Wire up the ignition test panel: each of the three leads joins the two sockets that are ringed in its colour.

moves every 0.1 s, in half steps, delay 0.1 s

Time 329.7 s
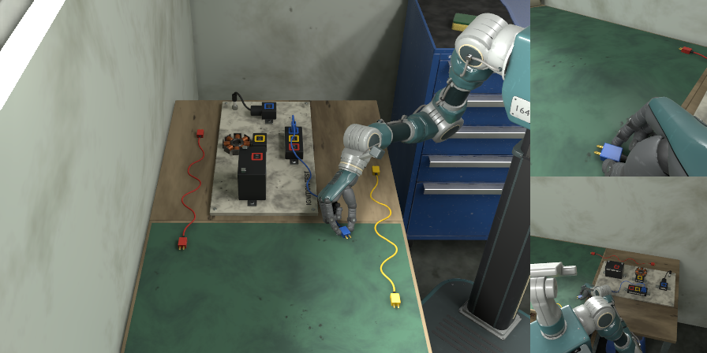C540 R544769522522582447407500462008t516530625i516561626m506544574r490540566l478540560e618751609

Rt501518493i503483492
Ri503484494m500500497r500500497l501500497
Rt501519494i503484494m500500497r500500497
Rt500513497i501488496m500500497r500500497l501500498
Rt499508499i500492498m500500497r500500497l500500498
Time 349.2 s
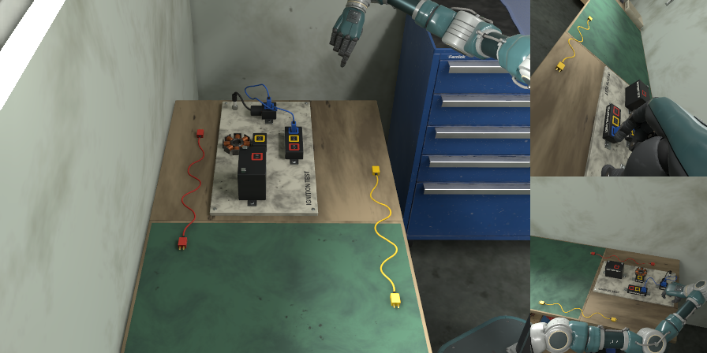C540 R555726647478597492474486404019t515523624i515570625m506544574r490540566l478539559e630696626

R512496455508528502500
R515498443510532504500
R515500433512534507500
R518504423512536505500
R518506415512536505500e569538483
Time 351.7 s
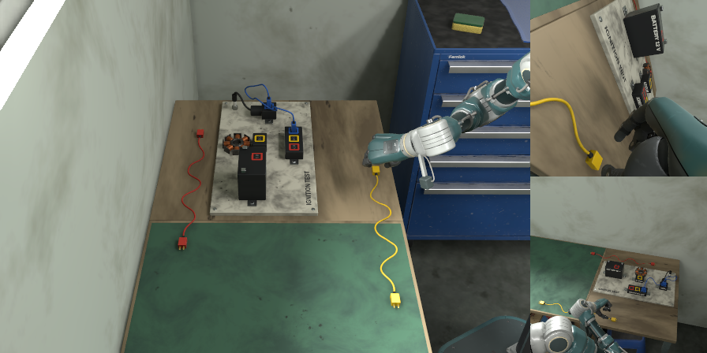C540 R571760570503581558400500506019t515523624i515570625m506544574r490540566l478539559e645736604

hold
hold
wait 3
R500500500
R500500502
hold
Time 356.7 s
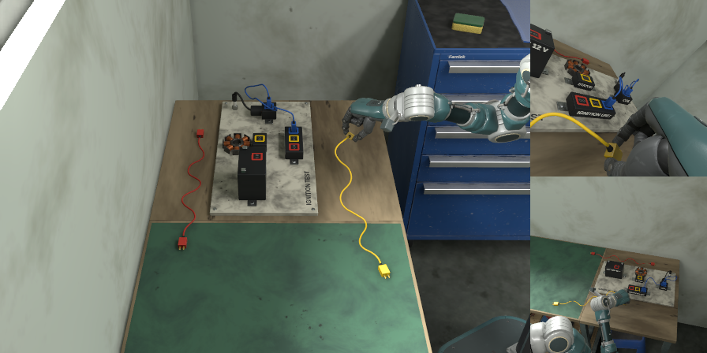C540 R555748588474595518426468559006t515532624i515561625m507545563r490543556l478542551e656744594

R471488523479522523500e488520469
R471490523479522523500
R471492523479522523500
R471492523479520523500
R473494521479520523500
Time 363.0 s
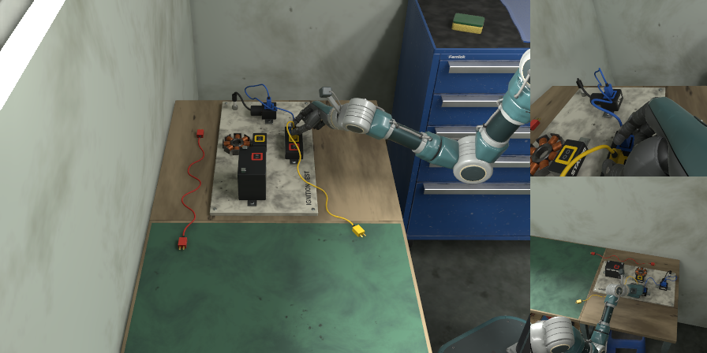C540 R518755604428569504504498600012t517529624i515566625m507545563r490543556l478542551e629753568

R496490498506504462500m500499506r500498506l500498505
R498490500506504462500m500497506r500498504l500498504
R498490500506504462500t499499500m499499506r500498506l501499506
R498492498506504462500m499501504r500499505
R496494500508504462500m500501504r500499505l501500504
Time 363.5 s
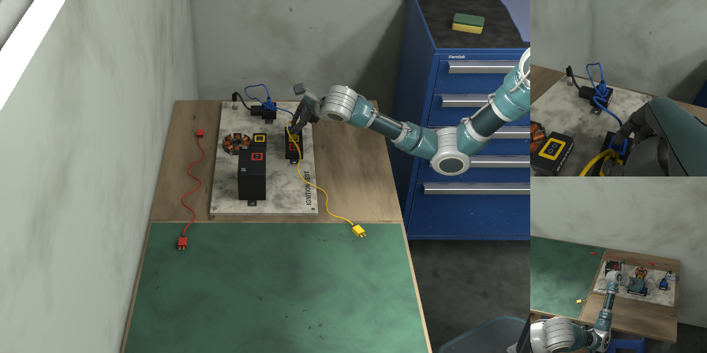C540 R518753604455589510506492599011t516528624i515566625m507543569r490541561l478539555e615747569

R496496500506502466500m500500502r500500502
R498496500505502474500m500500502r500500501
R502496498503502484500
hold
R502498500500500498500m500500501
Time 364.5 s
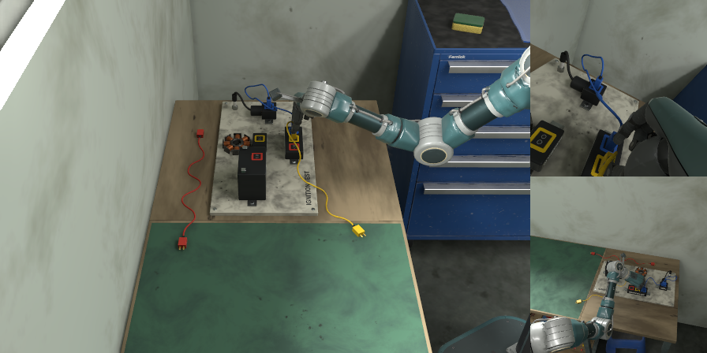C540 R517753604480597515504486599012t515528624i515566626m506544574r490540566l479539559e604740570

R502500496t500503500i501494500
Rt500503500i500495500
R504502498t500503500
R504504500t500503501
R504506500t499500500i500498499
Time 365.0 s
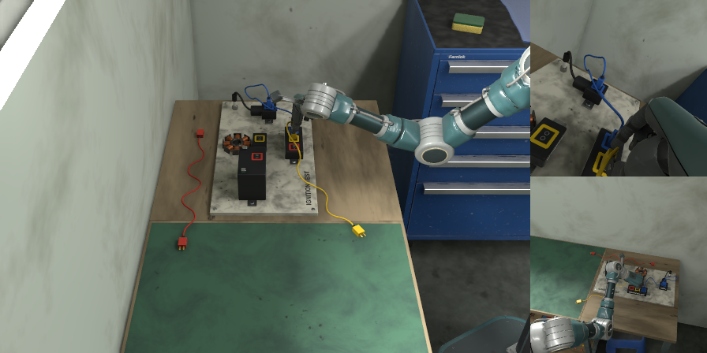C540 R517753603480597515503485599003t516533624i516558626m506544574r490540566l479539559e604740570

R504508500t500505499i501494498m500500499r500500499l500500499
R504510502t499502500i500501500m500499500r500500501l500499500
R504512502t499501500i500501500
R504514502t500505499i501496499m500500499r500500499
Rt500509497i501491497m500500497r500500497l501501498
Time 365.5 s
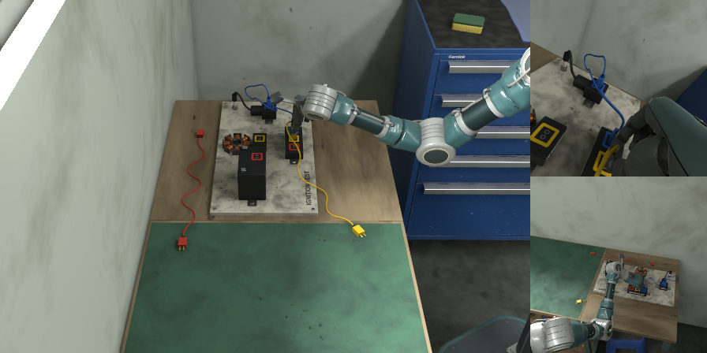C540 R517753603480597515503485599000t516535624i516557625m506543574r490540566l479539559e605741570

Rt500510496i502489496
Rt500510497m500500497r500500497l501501497
Rm500500497r500500497
Rm500500497l500500498
Rt499509497m500500497r500500497l500500498
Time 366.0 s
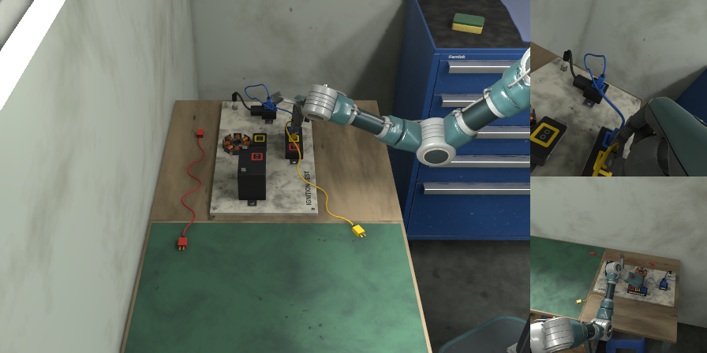C540 R517754603479597515503485599000t517537624i517556625m506543570r490540562l479540556e605741570

R504514500
Rm500500497r500500497l500501498
R504518498
R504522496m500500497r500501498l500501498
R506528496
R506536498
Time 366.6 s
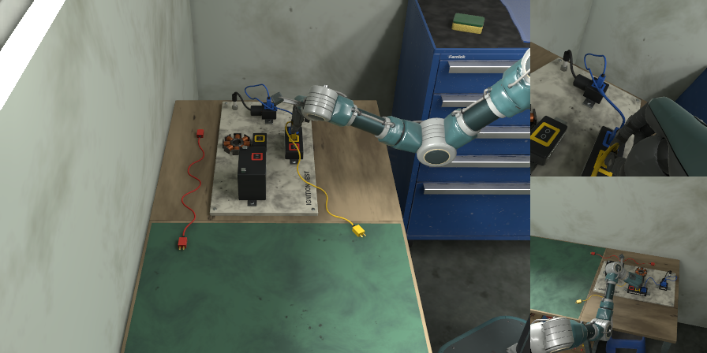C540 R518754602479597515503485599000t517538623i517555625m507544565r490541558l479541553e605741570

R504536500m500501498r499501499l500501499
R502540500
R502540500
R502540500m500501500r500501499l500500499
R502534500
R502524500
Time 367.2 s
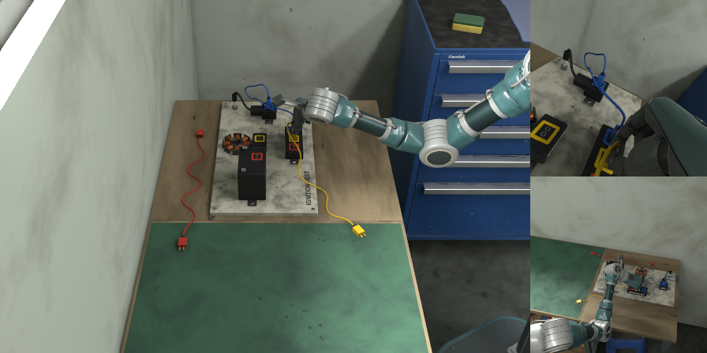C540 R518755602478596516504485599000t517540622i517558625m507545563r490542556l478542551e606741569

R502514500
R502504500
R504498500
R504498498
hold
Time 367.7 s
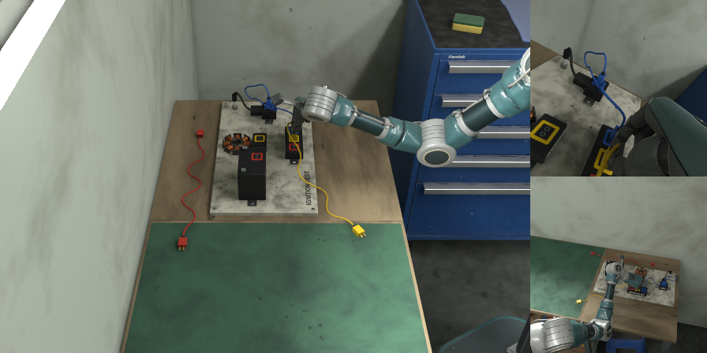C540 R518755603480597515503486599000t517539623i517557625m507545563r490542556l478542551e605741569

hold
R502498500t499505498i500492497m500500501r500501501l500500501
R500494502t499497500i500500499m500501503r500499504l500500503
R502490502t499488501i499510500m500497507r500498508l501498506
R504482500t499486502i499514501m500498510r500499506l501498507
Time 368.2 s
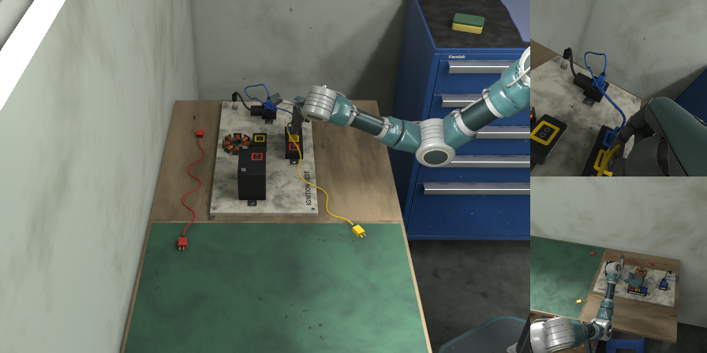C540 R518755603480597515503485599000t516538623i516556625m507545564r490542557l478542552e605741569

R506468496500498502500t499488501r500499503
R508456492498494502500r500500502l501499503
R511454487496486500500r500500502l500500501e501496516
R513464481494476500500r500500502l500500501
R513476479494468502500r500500502
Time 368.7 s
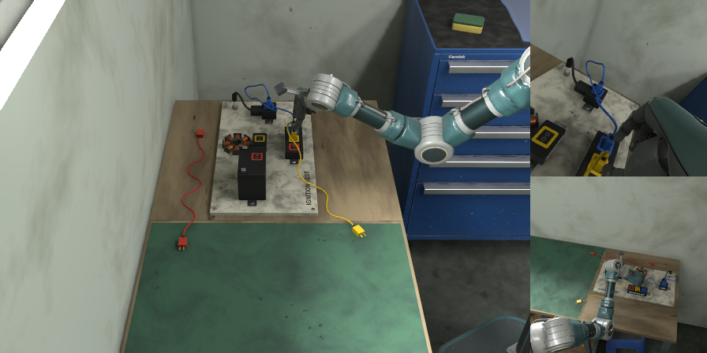C540 R519746601479597512497487599018t515524624i515570626m507543574r490541565l479539559e604740571

R513486475492464502500
R515492471492462502500
R518494469492462502500
R518494465492462502500
R520496461490464501500
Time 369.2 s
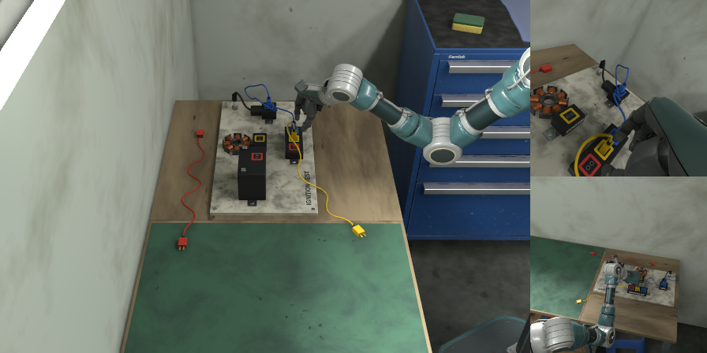C540 R522743594476597498466494594018t515524624i515570626m507543574r490541566l478539560e611743574

R520498457490464501500
R522498455490462501500
R522498453492462502500e528508509
R522500451492462502500
R523502449490462501500
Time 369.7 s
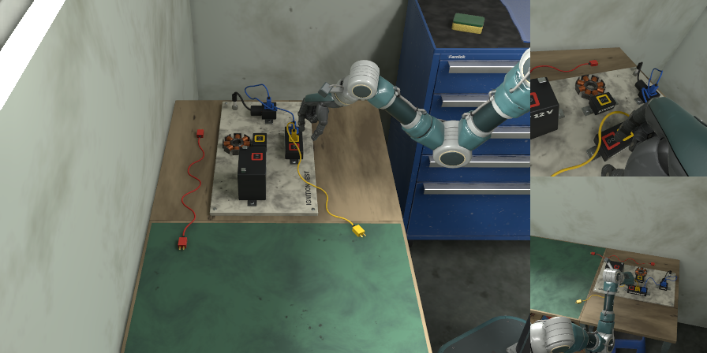C540 R526743582478596483437500578018t515524624i515570626m507543574r490541566l478539560e618747575

R525502447490462501500
R525502447490462501500
R525506447492464500500
R525508445490464499500
R525508445490462501500
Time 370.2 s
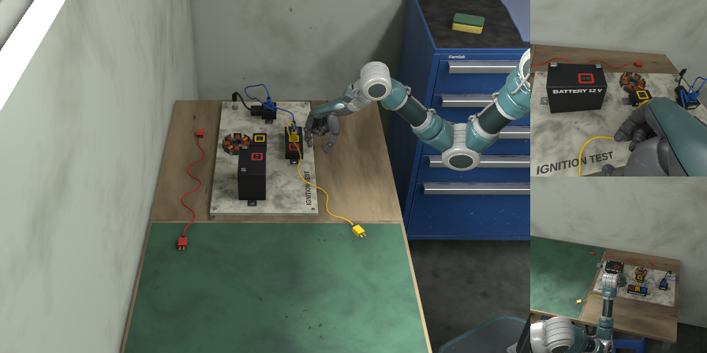C540 R532744568485594469416504554018t515524624i515570626m507543574r490541566l478539560e625749575

R525508445490462501500
R523510445492462502500
R523512447492462502500
R523514449490462501500
R522514451490464501500
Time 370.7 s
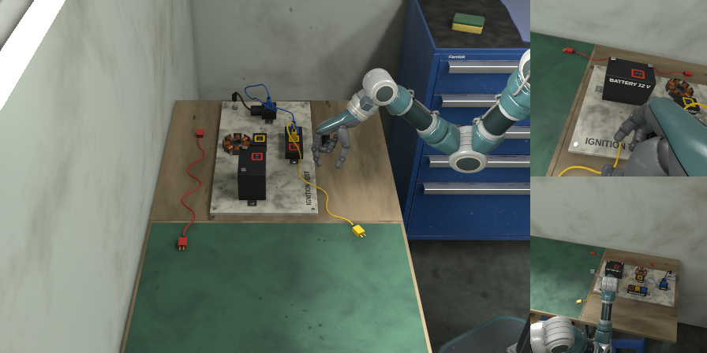C540 R537746556495591459404506526018t515524624i515570626m507543574r490541566l478539560e629751575

R520516451490464501500
R520518453490462501500
R520520457490462501500
R518522461492464502500
R516524463492464502500
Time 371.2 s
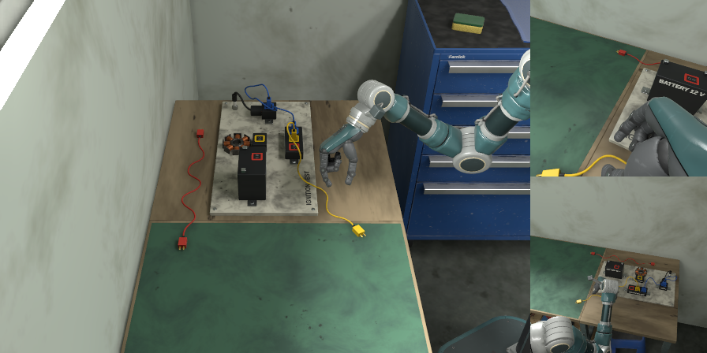C540 R542751542510587451401505489018t515524624i515570626m507543574r490541566l478539560e631751575

R514526467492462502500
R513526471490462501500
R511528475490464501500
R511530477492468502500
R509526484494476502500
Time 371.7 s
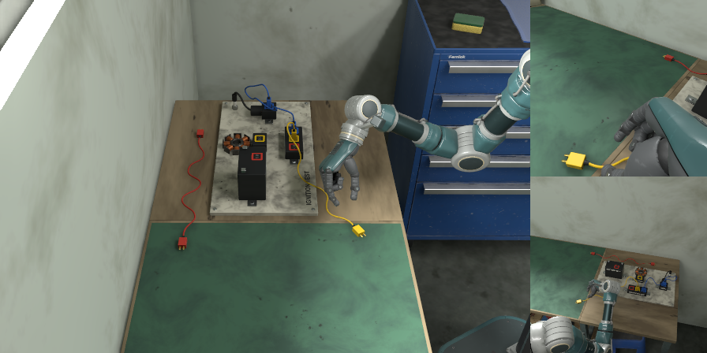C540 R546758534524583450409501458018t515524624i515570626m507543574r490541566l478539560e630751575

R506518490496484500500
R504508496498492500500
hold
hold
hold
R502500498
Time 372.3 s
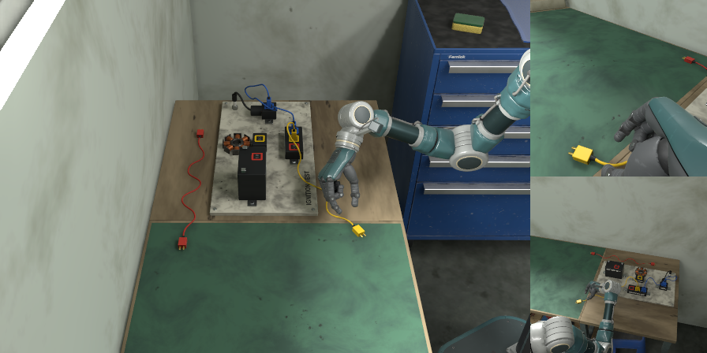C540 R547761533529582451414500449018t515524624i515570626m507543574r490541566l478539560e629750575

hold
R504500498
R504500498
hold
hold
R508502490
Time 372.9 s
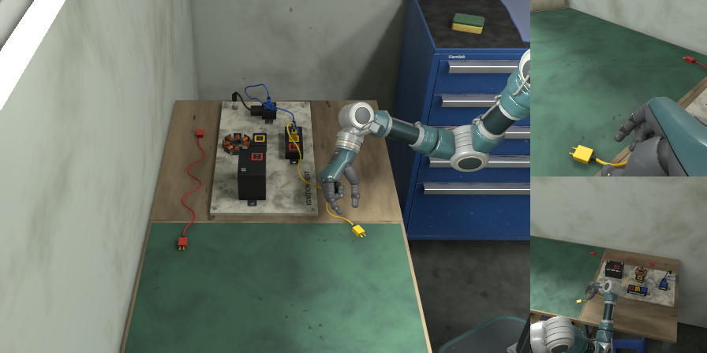C540 R547761532529582451414500449018t515524624i515570626m507543574r490541566l478539560e629750575

R517506479
R526514463
R530520457502500500500
R526526465
R515528479
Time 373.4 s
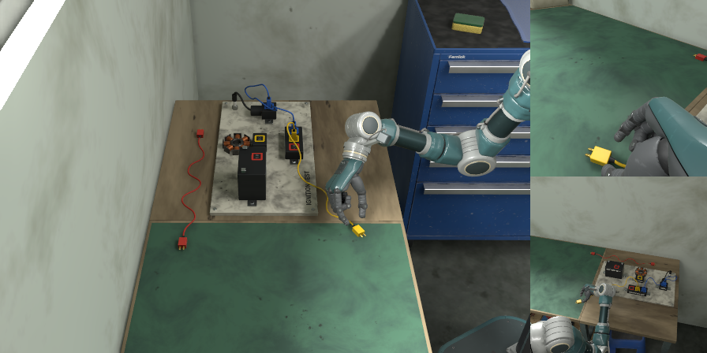C540 R551765525529582451414500449018t515524624i515570626m507543574r490541566l478539560e633752573

R508526490
R504520496
hold
R502502500
hold
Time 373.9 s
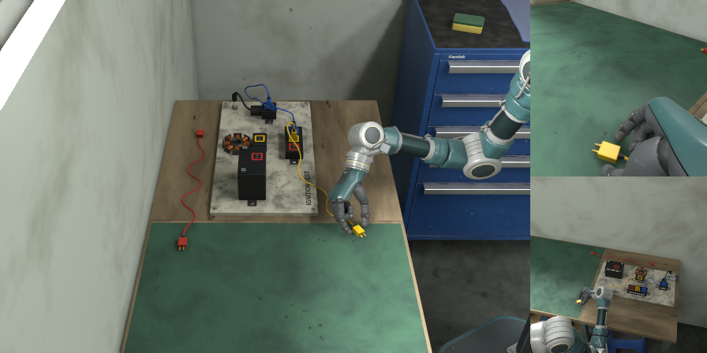C540 R552770524529582451414500449018t515524624i515570626m507543574r490541566l478539560e636753571

hold
Rt500504501i500494500
hold
Rt500504500i500494500
Rt499506500i500494500
Rt499506500i500494500
Rt499505500i500493500
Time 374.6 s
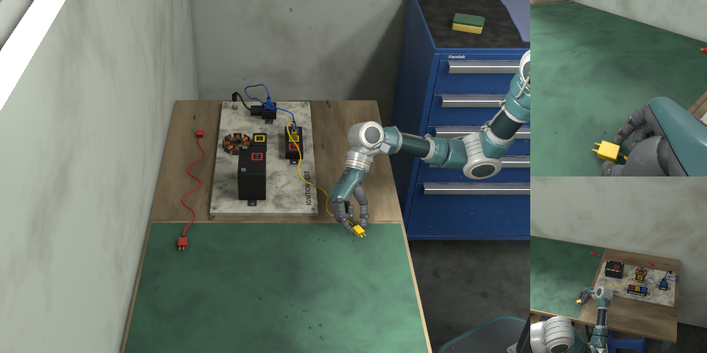C540 R552769524529582451414500449010t516528625i515563626m507543574r490541566l478539560e636753571

Rt499506499
Rt499508498i501492498r500500499
R504502498t500514496i502487495m500500497r500500497l501500498
Rt501519493i503481492
Ri503482493m500500497r500500497l501500497
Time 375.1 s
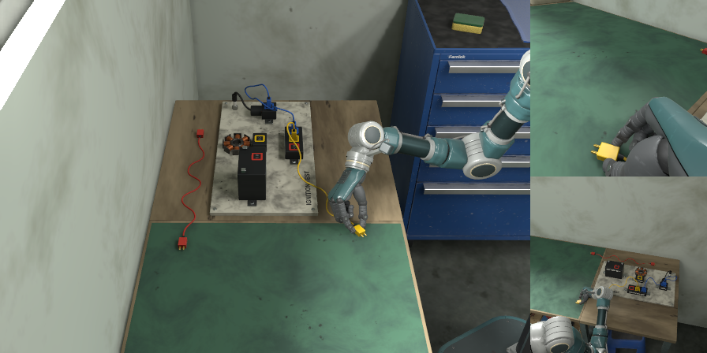C540 R553769524529582451414500449006t516531625i515560626m507544572r490541564l479539559e636753571

Rt501520494i503481493m500500497r500500497
Rm500500497l501500498
Rm500500497r500500497l500500498
hold
Rm500500497r500500497l500500498
hold
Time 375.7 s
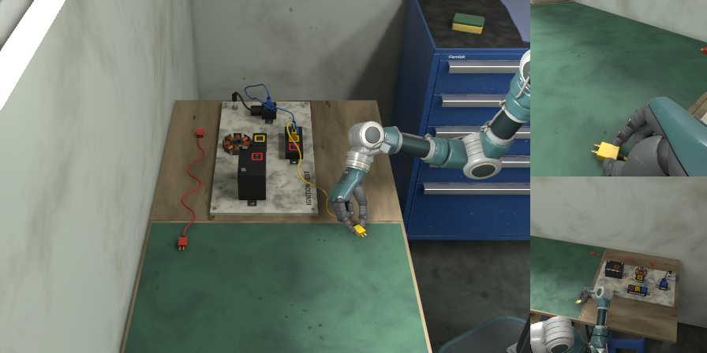C540 R553770524529582451414500449005t516531625i515560626m507544568r490540560l479540555e636753571

R502500498t502522492i504478491m500500497r500501497l500501498
R502494498t502526490i505474489m500500497l500501498
R502484498t502527489i505473488m500501498
R502460498t502524491i505476490m500501498r499501499l500501499e486498499
R502436498t501516495i503483494l500501499e478494501
R504414498t501513496i503486495r499501499e468490506
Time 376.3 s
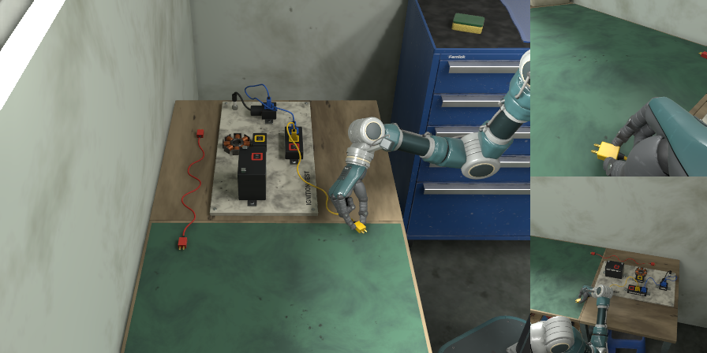C540 R553765523529582451414500449005t516532625i515560626m507545563r490542556l478541552e635753571

R504402498r500502499e457486512
R504394498i502486495e449482511
R502394500t502516495i502483494r500501500e443478509
R502398498t501514496i501485495e441472513
R502406498t502516495i503483494e444464537
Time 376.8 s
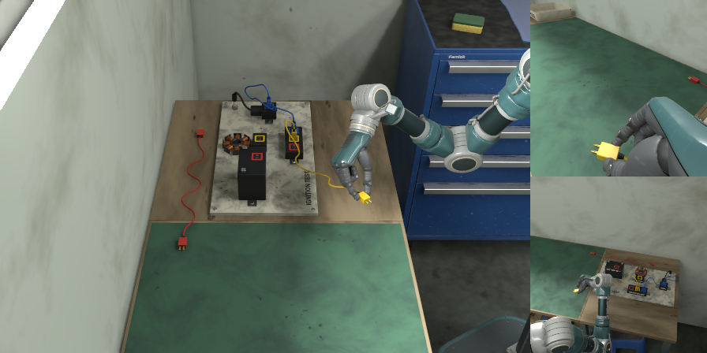C540 R553740524529582451414500449006t516531625i516560626m507545562r490543556l478542551e625750573

R504426498t501513496i502486495e456466538
R504450500t501515496i502484495e471476523
R504476498t501513496i502486495
hold
hold
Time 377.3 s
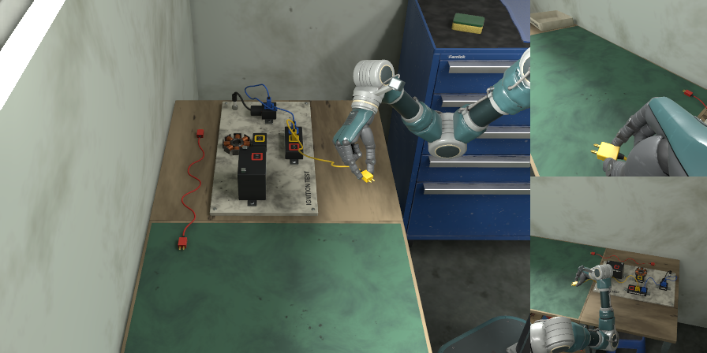C540 R553726523529582451414500449006t516531625i515560626m507545562r490543556l478542551e615743579

hold
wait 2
B499498502
B498491508
B496480516
B495469525
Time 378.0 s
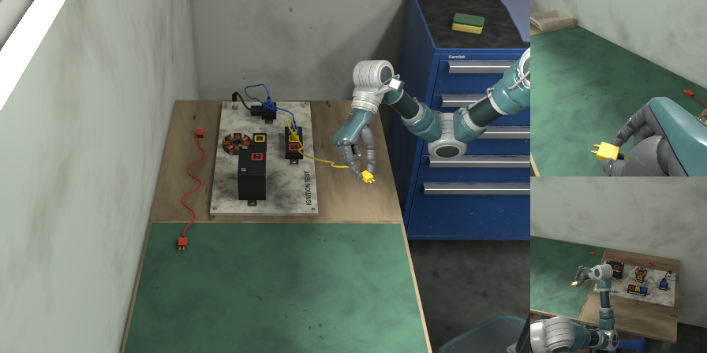C540 R553726523529582452414500448006t516531625i516559626m507545562r490543556l478542551e615743580

B493461532
B492455538
B492452541
B492451541
B492453540
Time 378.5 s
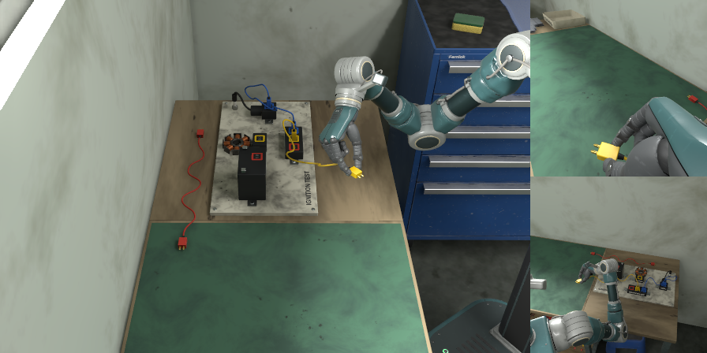C540 R546726527534582455420500440006t516531625i516559626m507545562r490543556l478542551e601743590

B493457536
B494463531
B495472524
B497482516
R504498499500500500500
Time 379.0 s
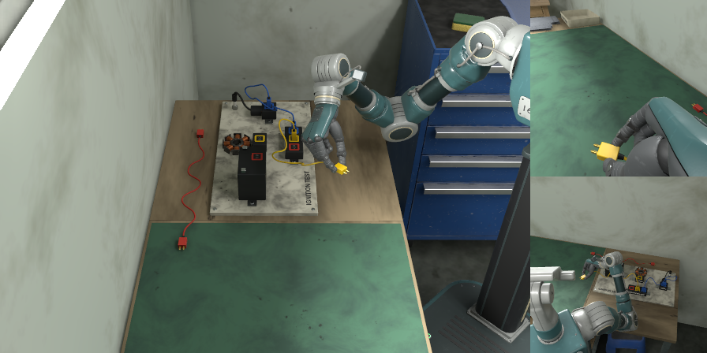C540 R538726530540582460429500430006t516531625i516559626m507545562r490543556l478542551e585743599

hold
R504498499
hold
hold
Rt502514496
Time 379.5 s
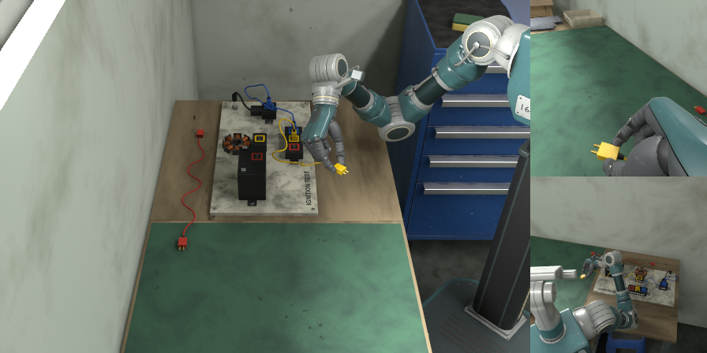C540 R538726529541582460430500429006t516531625i516560626m507545562r490543556l478542551e584743599

hold
hold
R501496504503498505500
R497494510503496509500
R494494519507494517500
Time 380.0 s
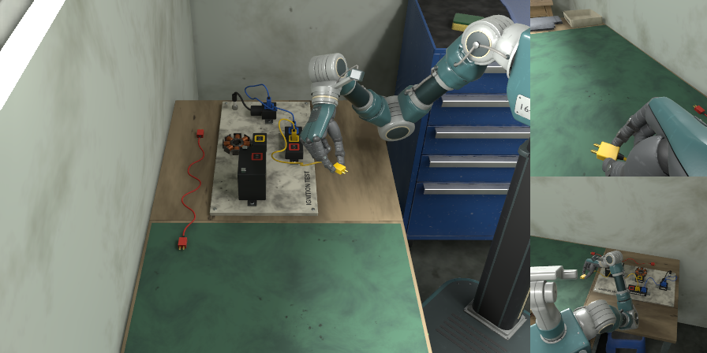C540 R537726530540583461430500429006t516531625i516559626m507545562r490543556l478542551e584743600

R490494526509490524500
R485494533512488529500
R482494538513488531500
R480496544513488533500
R478498550513488533500
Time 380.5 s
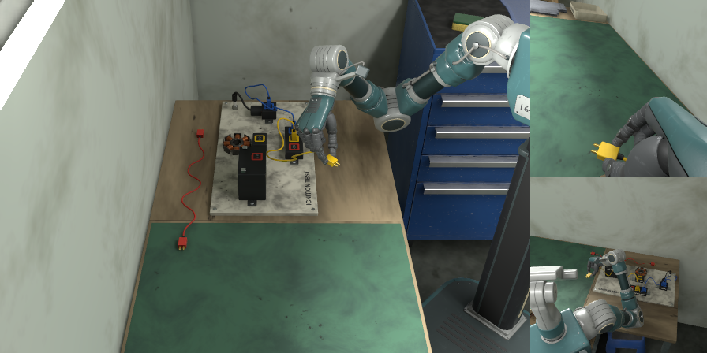C540 R533725538525592471437493423006t516531625i516559626m507545562r490543556l478542551e582740606

R474500555513486531500
R471500558513486531500
R468502563513488531500
R467504565513488531500
R466506569513488531500
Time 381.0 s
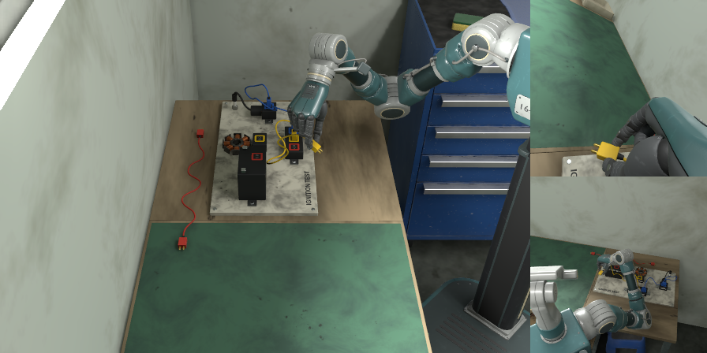C540 R524726553501599484449486415006t516531625i516559626m507545562r490543556l478542551e584736615

R466506569513488533500
R465510571515488534500
R465512571515488532500e526504517
R463514570513488531500
R464516568513488531500
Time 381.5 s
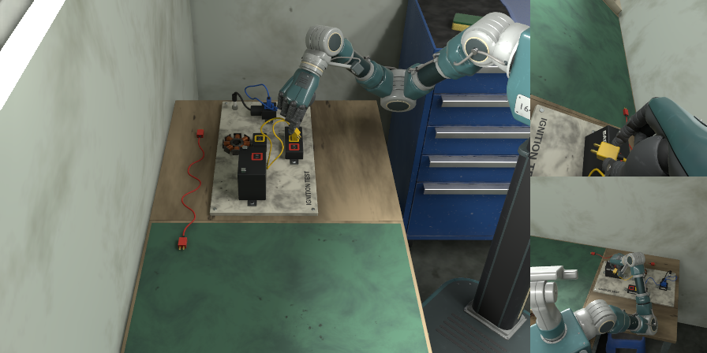C540 R514729571474596494462484409006t516531625i516559626m507545562r490543556l478542551e591736622

R466518567513486531500
R469518566515486532500
R470520562515488534500
R471524558513488533500
R473528552513488531500
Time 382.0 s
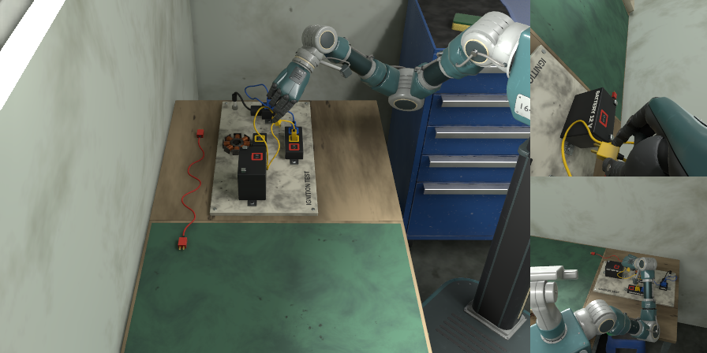C540 R505733587452588500476487404006t516531625i516559626m507545562r490543556l478542551e598737625

R476528549515488532500
R481532542515488534500
R485534535513488533500
R489538528511488531500
R492536520513490527500
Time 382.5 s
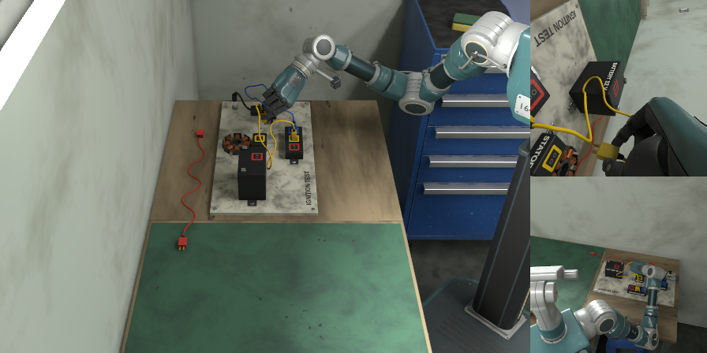C540 R498740600429570503489493401006t516531625i516559626m507545562r490543556l478542551e605741624

R496530513510492522500
R498522506506494514500
R501512503
hold
Rt500514496
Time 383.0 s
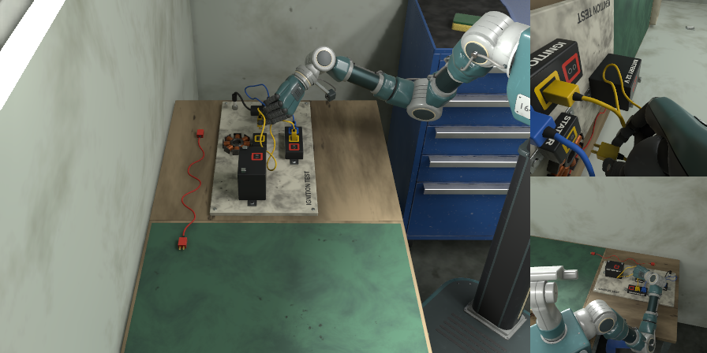C540 R496747604417556502497500400006t516531625i516559626m507545562r490543556l478542551e610743622

hold
hold
hold
R501498498
R501496498
